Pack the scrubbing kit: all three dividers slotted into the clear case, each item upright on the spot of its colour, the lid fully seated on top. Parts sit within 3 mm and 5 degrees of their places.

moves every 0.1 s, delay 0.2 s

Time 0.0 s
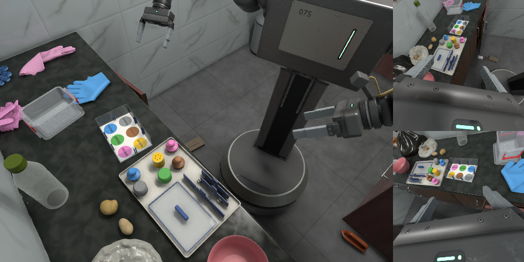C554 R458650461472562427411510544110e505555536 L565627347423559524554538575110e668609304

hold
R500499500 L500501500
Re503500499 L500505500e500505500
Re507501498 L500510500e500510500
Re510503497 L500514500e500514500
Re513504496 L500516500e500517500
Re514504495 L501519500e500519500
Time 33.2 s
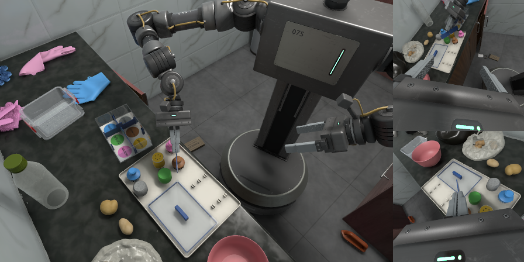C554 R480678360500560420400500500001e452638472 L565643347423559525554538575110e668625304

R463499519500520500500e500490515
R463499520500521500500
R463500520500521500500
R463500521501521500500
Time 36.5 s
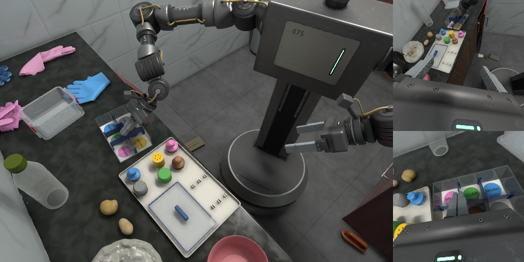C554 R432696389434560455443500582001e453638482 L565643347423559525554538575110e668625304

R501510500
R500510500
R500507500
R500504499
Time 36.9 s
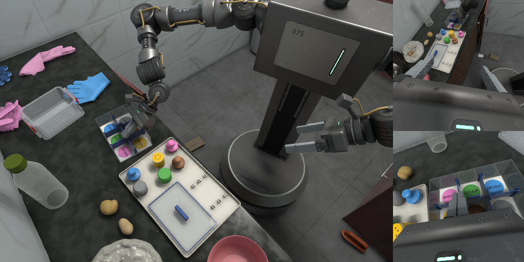C554 R432700389434560455443500582001e454639482 L565643347423559524554538575110e668625304

hold
hold
R500504500
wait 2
R500503500500500500512
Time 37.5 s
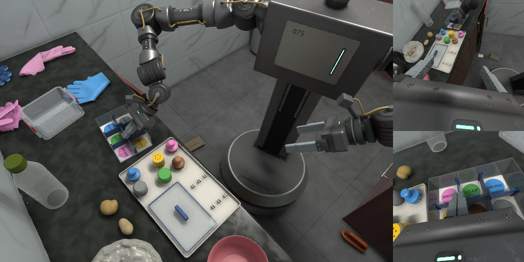C554 R432700389434560455443500582001e454639482 L565643347423559524554538575110e668625304

R500501500
hold
hold
hold
hold
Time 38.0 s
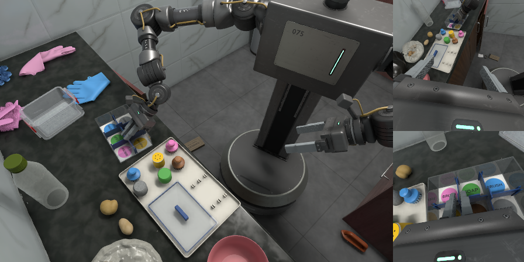C554 R432701389434560455443500582013e454639482 L565643347423559524554538575110e668625304

hold
hold
hold
hold
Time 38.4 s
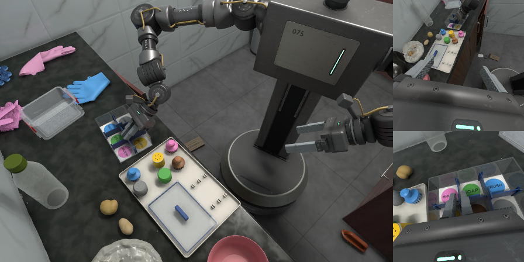C554 R432701389434560454443500582013e454639482 L565643347423559524554538575110e668625304

R501483500
R501468498500500500534
R503460490500500499500
R507465480501501498500
R511478466502503498500e495493437
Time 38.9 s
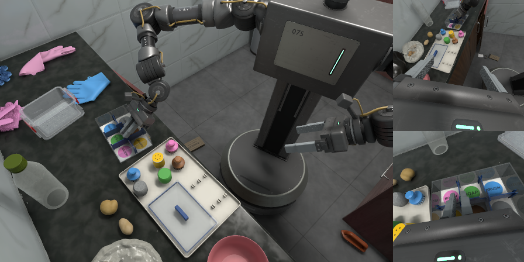C554 R432693389434560454443501582017e453637480 L565643347423559524554538575110e668625304

R515492455503504498500e499489422
R516500449503504497500e503481422
R517502449503504497500e508476426
R517503452503504497500e514473431
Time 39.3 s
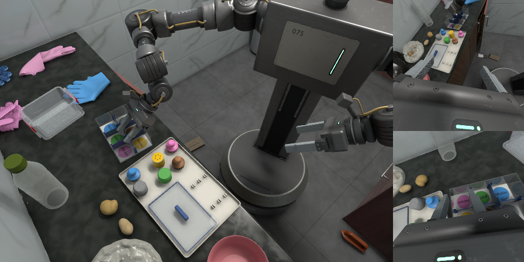C554 R437686375435563457446501584047e452632454 L565643347423559524554538575110e668625304

R517505455502503498500e518474438
R513513466501502498500e516482456
R508520478501502499500e512495471
R503519491501501499500e506498485
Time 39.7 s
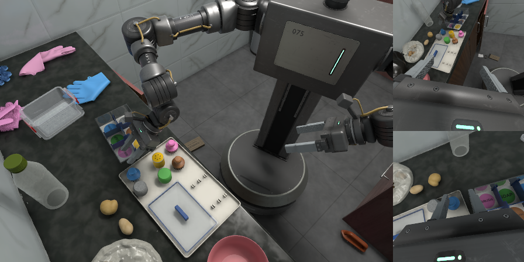C554 R443688356436567462450500586047e457623430 L565643347423559524554538575110e668625304

R501514498e503501494
R500508501e500500499
R500502500
hold
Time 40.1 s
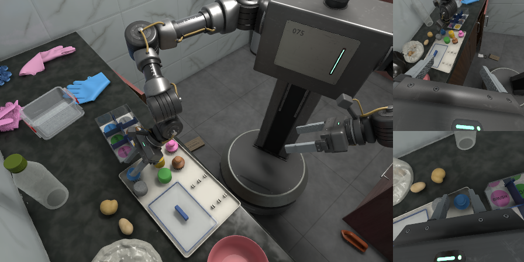C554 R444695352436568464451500587047e459623426 L565643347423559525554538575110e668625304

hold
hold
R500508500
R501515500499500500500
R501518501
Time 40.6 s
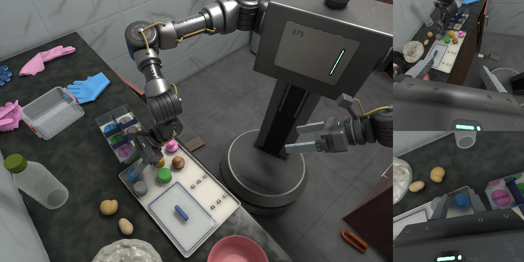C554 R444696352436568464451500587047e459623426 L565643347423559524554538575110e668625304

R500514501
R500508500
R500503500
hold
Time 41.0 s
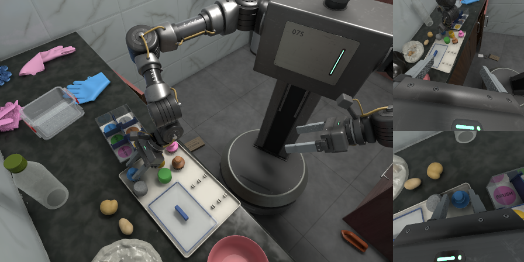C554 R444701352436567463451500587047e459627426 L565643347423559524554538575110e668625304

R500500500500499500476
hold
R500500501500500500500
hold
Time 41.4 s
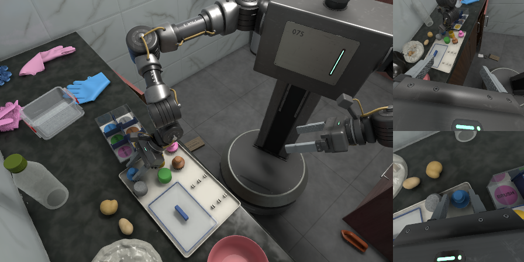C554 R444702352436567463450500587044e459627427 L565643347423559525554538575110e668625304

hold
R501499499500500500496
hold
R500499500
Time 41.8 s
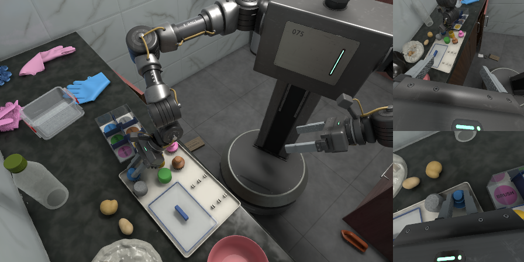C554 R444702352436567463450500587025e459627426 L565643347423559525554538575110e668625304

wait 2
R500500500
hold
R500496500
R500488500
R500475500
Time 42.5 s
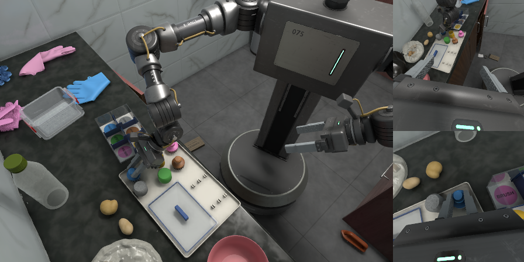C554 R444701352436567463450500587025e459627426 L565643347423559525554538575110e668625304

R500463500e498476499
R497456506500502500500e500463500
R490454516500506500500e501452502
R481464529501511500500e502450506
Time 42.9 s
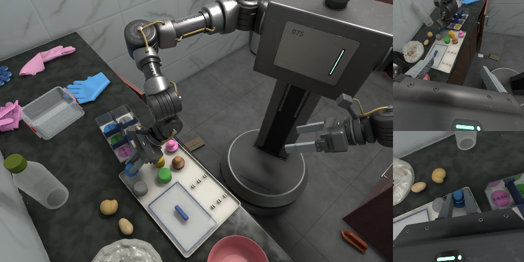C554 R443689353436567463451501587025e458618427 L565643347423559525554538575110e668625304

R473479542501516500500e502458508
R468494551501520500500e501468511
R465499555500521500500e500475513
R465500555500521500500e498481516
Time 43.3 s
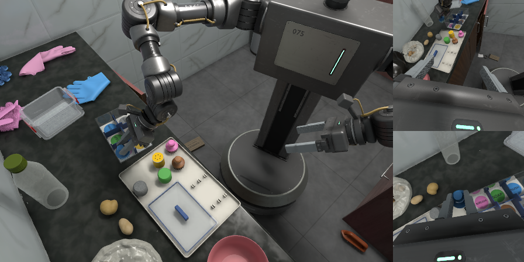C554 R435679368430568476468500595025e459602430 L565643347423559525554538575110e668625304

R466500556500521500500
R467500555501521500500
R467500555501521500500e493498522
R470504550501519500500e496496516
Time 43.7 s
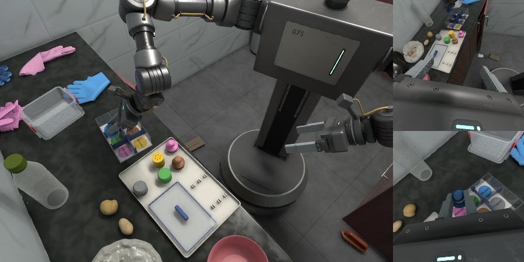C554 R422679389426568496495501600025e457598438 L565643347423559525554538575110e668625304

R476511540500515500500e497501510
R485516526500510500500
R493517512500505500500
R498512503
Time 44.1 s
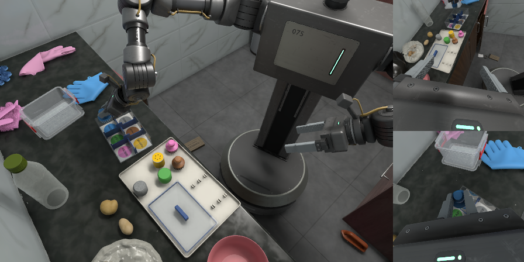C554 R412683406428568512517500599025e455598443 L565643347423559524554538575110e668625304

R500508500
hold
hold
hold
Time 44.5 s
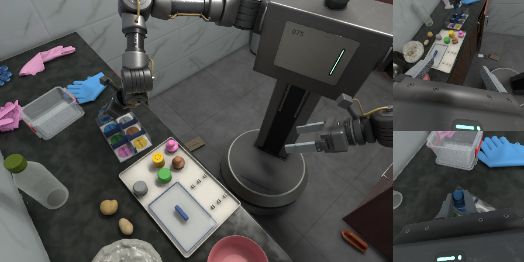C554 R412687407428568513518500598025e455600443 L565643347423559524554538575110e668625304

R501508499
R502517499
R501525500
R500526500
R500523500
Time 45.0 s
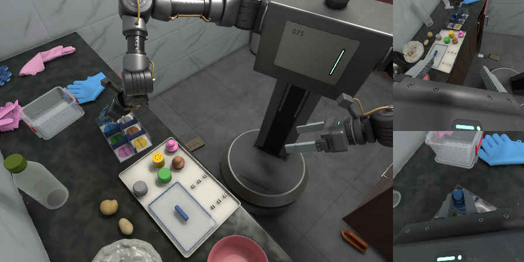C554 R412691406428568513518500598025e455604441 L565643347423559524554538575110e668625304

R500517500
R501513500
R501510500
R501506500e498510501
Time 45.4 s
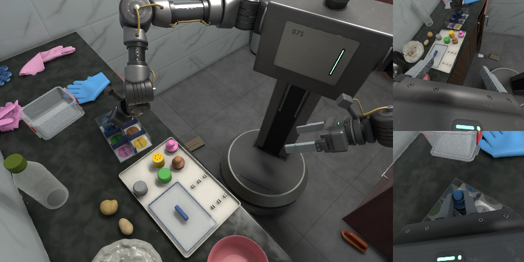C554 R412699406428568513518500598025e455609439 L565643347423559524554538575110e668625304

R500504500e498508503
Re498506504
hold
hold
